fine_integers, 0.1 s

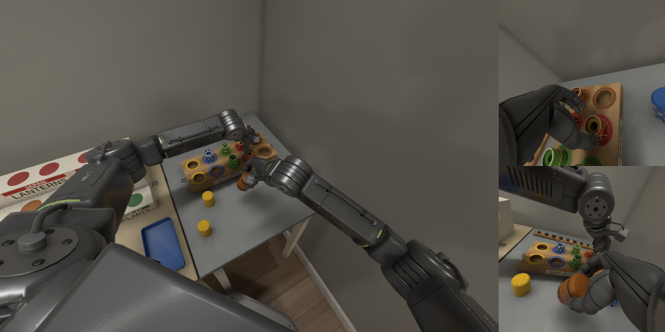R 439 162 139, -13 39 -91, 88 47 7, 35, tips 13 15 104, 20 62 105, 5 62 105, -8 35 48, -18 35 43. L 613 226 87, 0 -8 -100, -100 -5 1, 47, tips 13 -9 105, 20 -70 106, 5 -69 106, -8 -35 49, -18 -34 44. Base. Head 22 51. Camera 125 30 618, 59 24 -77, 37 -93 0
43893,16186,13932,-14211,-23991,-3952,3497,1272,1474,10425,1989,6220,10528,516,6241,10507,-811,3490,4766,-1826,3525,4301,61281,22587,8652,22285,-21291,780,4748,1267,-910,10472,2006,-6954,10565,505,-6883,10557,-847,-3517,4884,-1821,-3429,4443,0,0,0,3834,8836

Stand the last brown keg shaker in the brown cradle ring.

46082,14025,16866,-14314,-20865,-6150,2012,1392,3450,9944,1873,5257,10349,512,5256,10221,-820,3444,4816,-1788,3458,4309,60549,22394,12744,20665,-19203,3264,5923,1273,-311,10462,2001,-7562,10551,502,-7500,10547,-847,-3417,5384,-1821,-3329,4843,-20,-10,0,3808,8838
